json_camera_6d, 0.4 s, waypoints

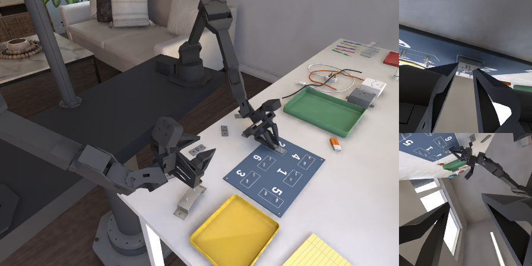R 12 27 608, 71 -33 62, -68 -52 51, 52. L 262 41 888, 58 82 -5, 69 -45 57, 24. Camera 613, 1 -77 -63
{"right": {"position": [0.012, 0.027, 0.608], "rotation": [-0.154, 0.785, 0.600, -0.683, -0.524, 0.509], "gripper": 0.052}, "left": {"position": [0.262, 0.041, 0.888], "rotation": [-0.443, 0.366, 0.819, 0.687, -0.448, 0.572], "gripper": 0.024}}

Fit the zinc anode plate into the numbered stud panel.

{"right": {"position": [0.012, 0.028, 0.608], "rotation": [-0.154, 0.785, 0.600, -0.685, -0.523, 0.508], "gripper": 0.052}, "left": {"position": [0.262, 0.041, 0.888], "rotation": [-0.443, 0.366, 0.819, 0.687, -0.447, 0.572], "gripper": 0.049}}
